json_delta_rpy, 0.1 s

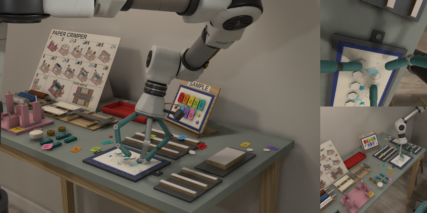R 417 -50 4, -29 6 -96, -93 20 29, 46, tips 0 -29 167, 26 15 167, -26 14 167. Base. Camera -344 -830 510, 71 64 -29, 67 -74 0

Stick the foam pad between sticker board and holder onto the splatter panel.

{"arm": {"position": {"x": -0.4, "y": -0.2, "z": -1.1}}}
